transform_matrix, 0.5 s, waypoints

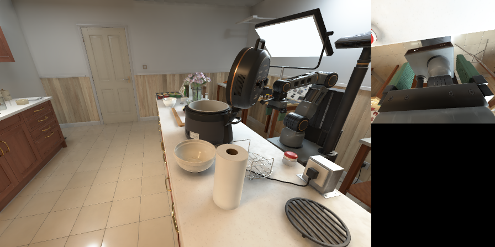R 258 -2 189, 0 -1 -100, -2 -100 1, 94. Base. Camera 1064 742 545, -25 -88 -40, -96 28 -1
matrix: 1.000 -0.018 0.003 0.258 -0.018 -1.000 -0.008 -0.002 0.003 0.007 -1.000 0.189; gripper: 0.094
base: 0.000 0.000 0.000

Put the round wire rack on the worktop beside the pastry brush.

matrix: 0.999 -0.032 -0.001 0.296 -0.032 -0.999 -0.001 0.141 -0.001 0.001 -1.000 0.165; gripper: 0.040
